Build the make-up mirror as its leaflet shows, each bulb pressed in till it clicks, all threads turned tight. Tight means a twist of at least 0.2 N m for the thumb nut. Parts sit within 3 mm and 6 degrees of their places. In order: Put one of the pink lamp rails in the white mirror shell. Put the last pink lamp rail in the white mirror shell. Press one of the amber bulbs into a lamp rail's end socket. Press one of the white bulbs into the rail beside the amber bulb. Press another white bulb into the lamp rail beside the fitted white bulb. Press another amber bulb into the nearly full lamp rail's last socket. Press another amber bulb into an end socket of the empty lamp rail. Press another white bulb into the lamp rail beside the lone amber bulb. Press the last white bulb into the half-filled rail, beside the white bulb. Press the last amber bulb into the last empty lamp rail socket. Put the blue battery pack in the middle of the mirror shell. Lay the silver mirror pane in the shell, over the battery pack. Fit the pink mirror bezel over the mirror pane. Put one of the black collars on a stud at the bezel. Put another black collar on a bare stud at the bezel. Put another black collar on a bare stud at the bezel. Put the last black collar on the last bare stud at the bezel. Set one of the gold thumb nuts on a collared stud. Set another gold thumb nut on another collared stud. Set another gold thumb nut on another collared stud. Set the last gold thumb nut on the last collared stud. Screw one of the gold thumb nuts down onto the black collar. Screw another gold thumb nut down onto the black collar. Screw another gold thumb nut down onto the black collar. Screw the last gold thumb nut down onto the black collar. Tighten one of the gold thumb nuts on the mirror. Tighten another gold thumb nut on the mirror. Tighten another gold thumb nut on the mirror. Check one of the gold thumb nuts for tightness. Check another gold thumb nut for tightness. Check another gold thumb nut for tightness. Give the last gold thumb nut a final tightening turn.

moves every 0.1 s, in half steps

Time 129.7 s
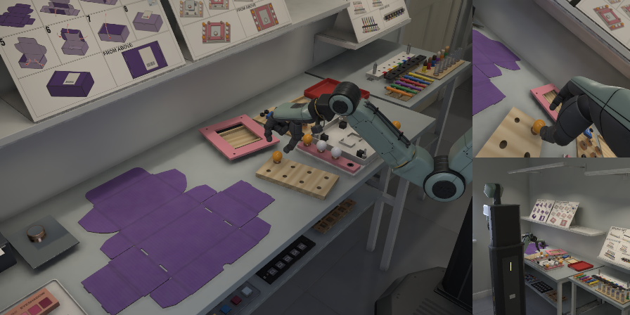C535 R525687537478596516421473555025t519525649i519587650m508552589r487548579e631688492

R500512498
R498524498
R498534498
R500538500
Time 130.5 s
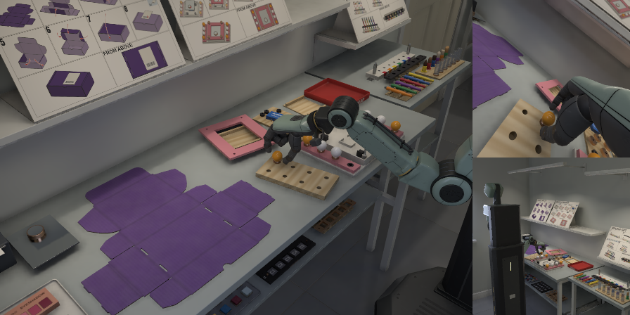C535 R524696537477596516421472555025t519525649i519587650m508552589r487548579e636690490

hold
hold
Rt500504500i500496500
Rt500505500i500495500
Rt500505500i500495500
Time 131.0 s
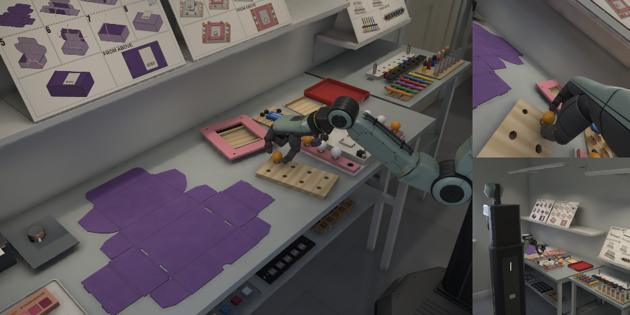C535 R525697537477596516421472555020t519529649i520583650m508552589r487548579e636690490

Rt500504500i500495500
Rt500504500i500495500
Rt500504500i501495500
Rt500504500i501494500
Rt501505499i501494499
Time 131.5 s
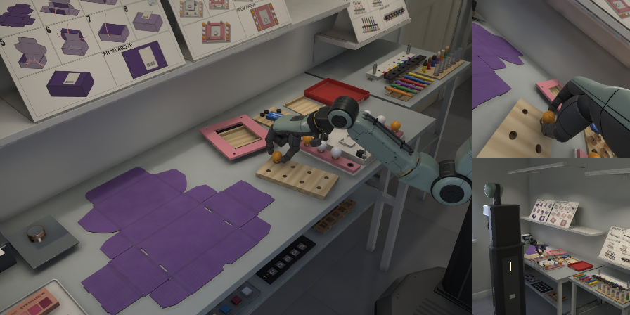C535 R525696537477596516421472555013t519533649i521578651m508552589r487548579e636690490

Rt501515496i502485495m500500497r500500497
Rt503525492i504476491m500500496r500500496
R500494500t503527491i505474490
R500482500t503528490i505473490m500500496r500500497
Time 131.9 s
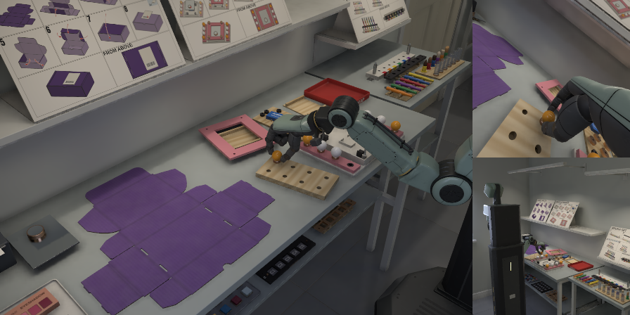C535 R525696537477596516421472555011t520535648i523576650m508552585r487548575e636690490

R504464499m500500496r500500497
R513448496t503527491m500500496r500500497
R525448497500492500500m500500496r500501497
R540468495500480498500
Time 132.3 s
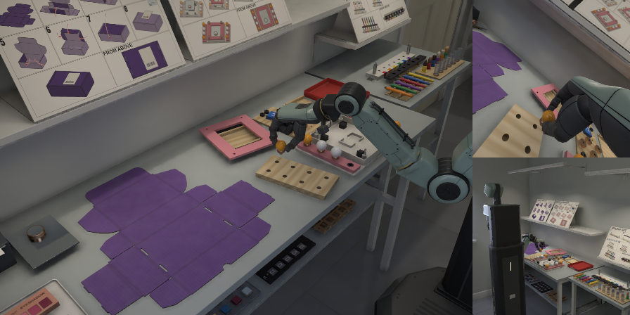C535 R528686536476596515419472552011t519535648i523576650m508553580r487549571e634690491

R554486494500470498500t504527491m500500497r500501497
R567494491500466500500
R573500490498466500500t505527491m500501498r500501497
R576502488498464500500
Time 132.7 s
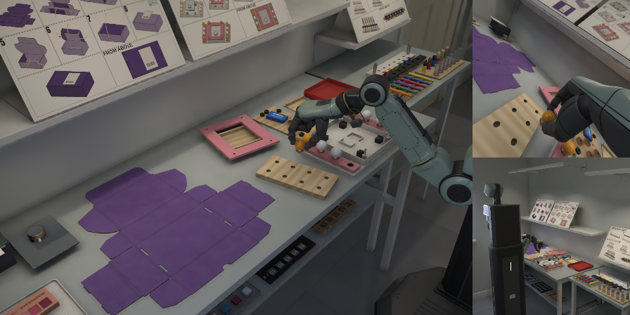C535 R543685534473596509409472530011t519535648i523576650m508553577r487550568e644693493

R575500490498464500500
R577500490498464498500
R577502490498464498500
R575502490498464500500
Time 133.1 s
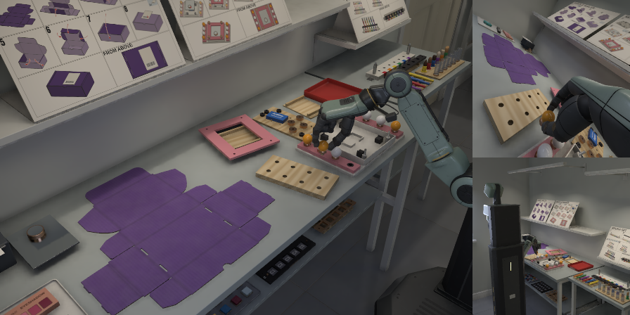C535 R560685532472596502404472504011t520535648i523576650m508554577r487551567e653695493

R569502491498464498500
R558502493498464498500
R550504493498468498500t506527491m500500499r500501500
R546506495498474498500
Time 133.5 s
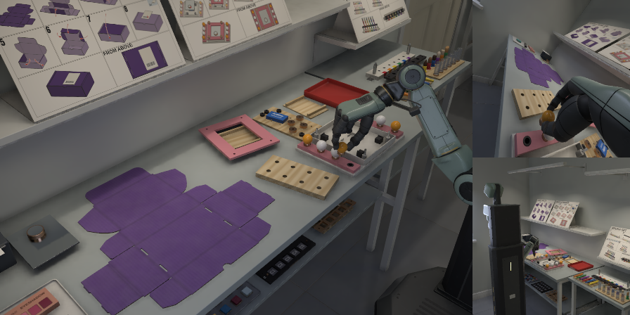C535 R572685530472596495406472481011t521535648i523576650m508554576r487551567e657695495

R542510494498482498500
R536516495
R523516496
R511508498
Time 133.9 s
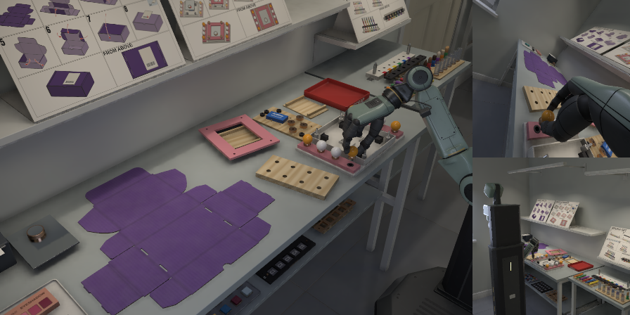C535 R579688529473596493407472476011t522535649i523576650m508554576r487551567e661696493

R502502500500498500500
R500500500
hold
hold
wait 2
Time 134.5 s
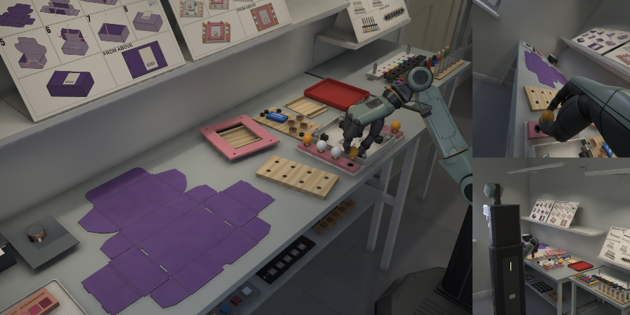C535 R579688529473596493407472475011t522535649i523576650m508554576r487551567e661696493

R500512502
R499524504502500500500
R499526504
R500520502
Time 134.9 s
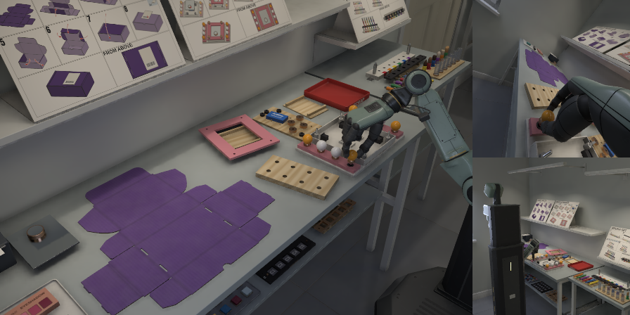C535 R579692529473596493407472474011t522535649i523576650m508554576r487552567e662697491

R502512500
hold
hold
hold
R500502500
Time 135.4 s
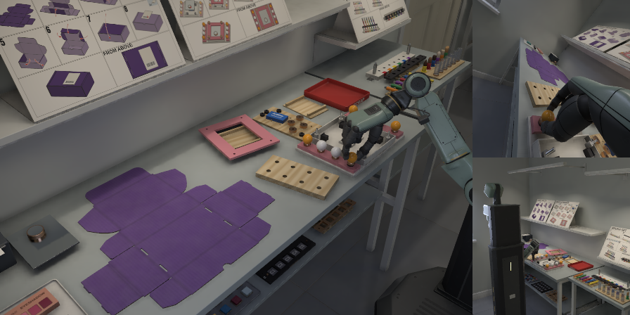C535 R579693529473596494407472475011t522535649i523576650m508554576r487552567e663697490

R500506500
R500510500
R500510500
R500512500
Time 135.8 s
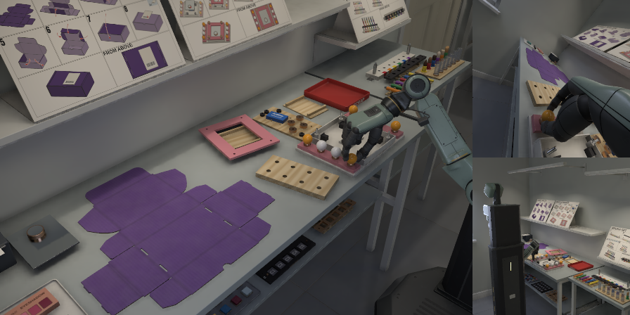C535 R579694529473596494407472474011t522535648i523577650m508554576r487552567e663697489

R500516500
R500518500
R498522500
R498522500
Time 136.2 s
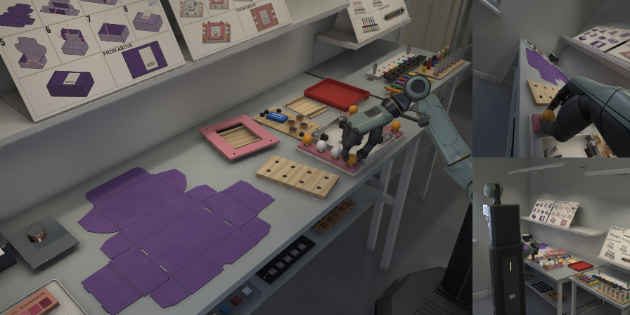C535 R579695529472596494408471474011t522536648i523577650m508554576r487552567e664697489

R498500500500500500500t500526491
R498500500500500498500
hold
hold
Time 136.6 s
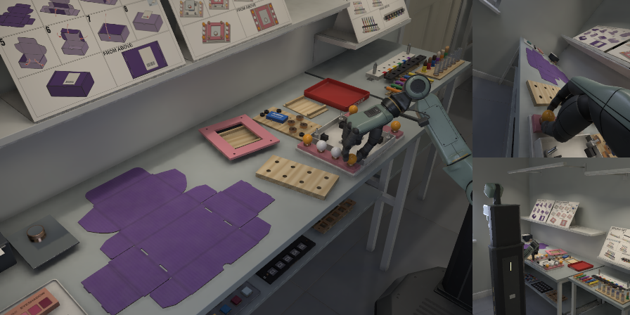C535 R579695529472596494408472474011t521535648i523577650m508554576r487552567e664697489

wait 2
R500500500
hold
Rt502527491
hold
Rt502523493i502476492
Rt501510497i500490497
R500502502t500499500i500501500
hold
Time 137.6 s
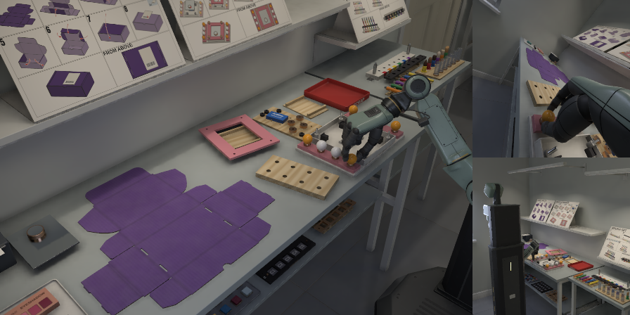C535 R579695529473596494408472474013t521534648i523578650m508554576r487552567e664697489

hold
Rt500499500i500500499
Rt500498500i500501500
Rt499495500i499505500m500499503r500499502
Ri498505500m500499507r500499506
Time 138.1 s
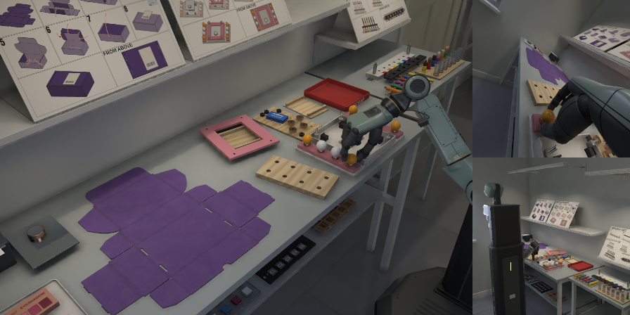C535 R579695530473596494407472474019t520530648i523582650m508553578r487551569e664697489

Rt499498500i497503500m500498509r500499506
Rm500500507r500499507
Rm499500506r500499506
Rm499500503r500499505
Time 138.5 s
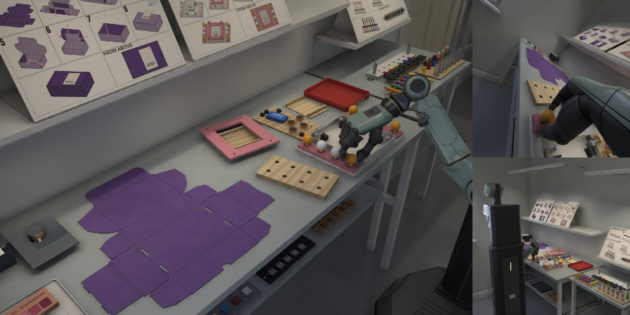C535 R579695530473596494407472474020t520529648i520584650m508552587r487549578e664697489

Rm500500503r500499503
Rm500501502
hold
hold
R500482498t500497500i500502499
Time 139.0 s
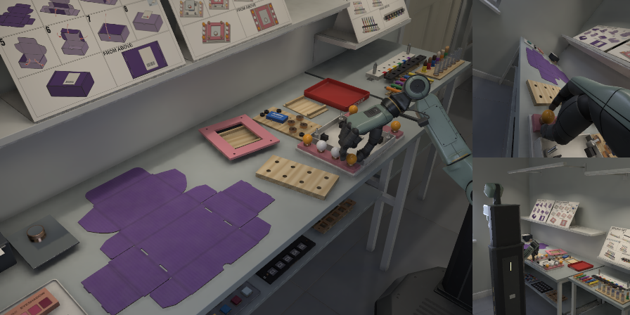C535 R579695529473596494407472474021t520529648i520584650m508552589r487548580e664697489

R498466500500502500500t500495500i500504499
R494464511498510500500
R488472522496518499500i499502500
R482484531494528501500
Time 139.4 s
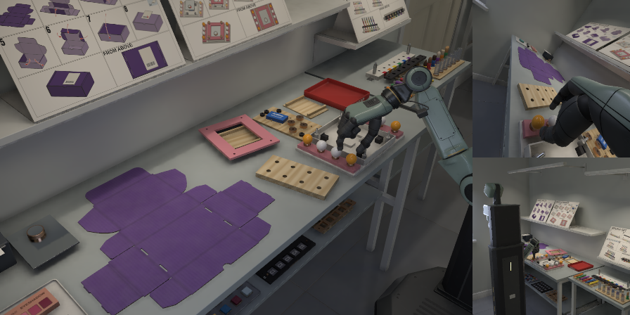C535 R577688533472596495405472484027t520524648i520588649m508553590r487548580e661696493

R477494536494534501500
R476500538494536501500
R476500538494536501500
R476502538494536501500
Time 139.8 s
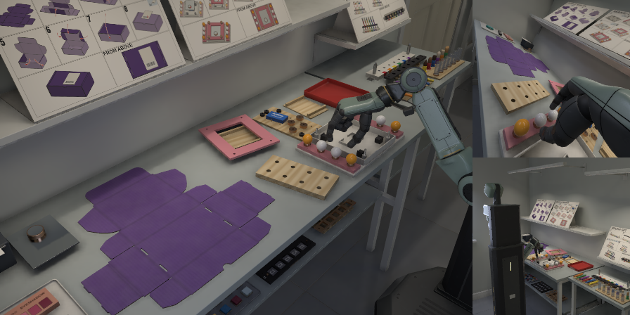C535 R571687541471596497405472512027t520524648i520588650m508553590r487548580e659696493

R476502540494536501500
R476500540494538501500
R476500540494538501500
R476500538496536501500
